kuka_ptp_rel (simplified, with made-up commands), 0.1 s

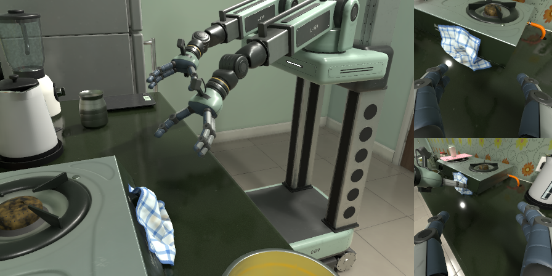R joints -26 77 49 63 -23 20, 613 198 186, 62 69 -37, 74 -67 1, 120, tips 0 -69 146, 12 67 147, -12 67 147. L joints 25 77 79 -6 -22 97, 666 471 127, 72 38 -58, 47 -88 -1, 120, tips 0 70 146, 12 -68 147, -12 -68 147. Torso joints 692. Camera 861 1181 462, -32 -86 -41, -94 35 0

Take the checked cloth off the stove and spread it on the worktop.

R: GRIP(103.0)
R: SET_thumb({thumb_x 0.0, thumb_y 3.5, thumb_z -0.6})
R: SET_index({index_x 0.0, index_y -4.4, index_z -0.5})
R: SET_middle({middle_x 0.0, middle_y -4.4, middle_z -0.5})
L: PTP_REL {A1 0.30, A2 0.15, A3 8.9, A4 1.45, A5 -1.38, A6 -2.34}
L: GRIP(102.1)
L: SET_thumb({thumb_x 0.0, thumb_y -2.5, thumb_z 0.3})
L: SET_index({index_x 0.0, index_y 4.1, index_z 0.3})
L: SET_middle({middle_x 0.0, middle_y 4.1, middle_z 0.3})
